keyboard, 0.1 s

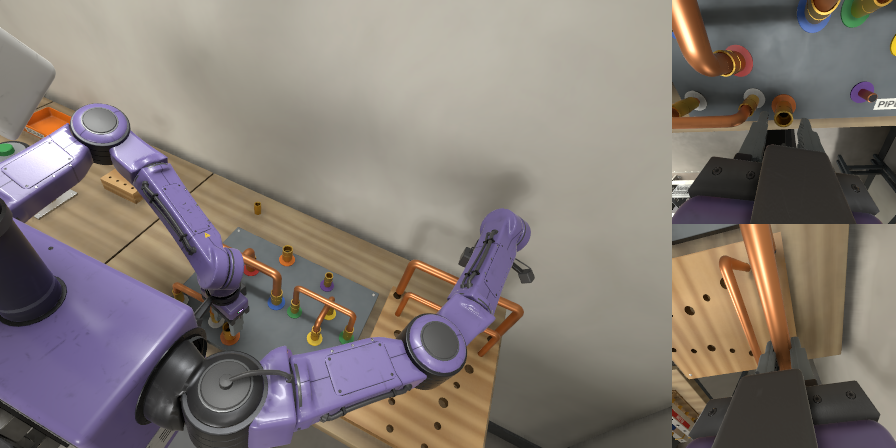R 417 720 501, 0 100 0, 43 0 90, 21. L -138 799 411, 0 100 0, 78 0 -62, 43. Base. Camera 1741, 10 73 68, 99 -14 0

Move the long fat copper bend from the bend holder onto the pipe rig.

R> r16 x21 L> r20 w3
